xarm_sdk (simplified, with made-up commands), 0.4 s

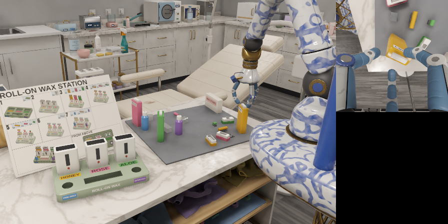R 401 -88 155, -1 0 -100, 86 -51 -1, 49, tips 0 -33 146, 28 16 146, -28 16 147. Base. Camera -364 899 622, 73 -55 -39, -60 -80 1
arm.set_servo_cartesian([401.5, -87.8, 155.4, -179.5, 0.3, 59.1])
arm.set_gripper_position(294)
arm.move_thumb(0.0, -32.6, 146.3)
arm.move_index(28.2, 16.1, 146.5)
arm.move_middle(-28.4, 16.4, 146.5)
base.move(0.0, 0.0, 0.0)

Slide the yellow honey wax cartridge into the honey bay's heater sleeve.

arm.set_servo_cartesian([404.7, -88.0, 147.3, -179.6, 0.4, 59.7])
arm.set_gripper_position(265)
arm.move_thumb(0.0, -28.6, 146.3)
arm.move_index(24.2, 14.1, 146.4)
arm.move_middle(-24.4, 14.4, 146.5)
